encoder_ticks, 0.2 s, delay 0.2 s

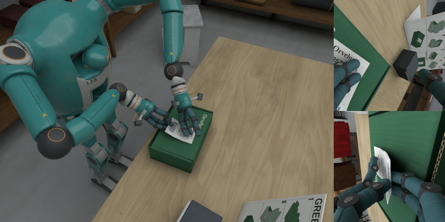R joints 77 44 -83 123 10 -80 -86, 504 -30 911, 82 19 -55, -53 -13 -84, 0, tips 0 -5 145, 12 8 146, -12 8 146. L joints 122 32 -128 92 20 -17 -62, 610 -47 947, 59 -49 -64, 50 -41 76, 88, tips 0 53 146, 12 -52 147, -12 -52 147. Torso joints 472. Base. Camera 795 -555 1674, -33 57 -75, 88 48 -1
2921,2543,1102,3445,2163,1140,1069,0,0,-5,145,12,8,146,-12,8,146,3433,2411,592,3091,2272,1859,1340,88,0,53,146,12,-52,147,-12,-52,147,472,0,0,2048

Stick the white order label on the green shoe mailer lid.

2921,2545,1103,3443,2163,1143,1068,0,0,4,141,12,-1,143,-12,0,143,3386,2411,621,3080,2270,1837,1304,88,0,53,146,12,-52,146,-12,-52,147,472,0,0,2048
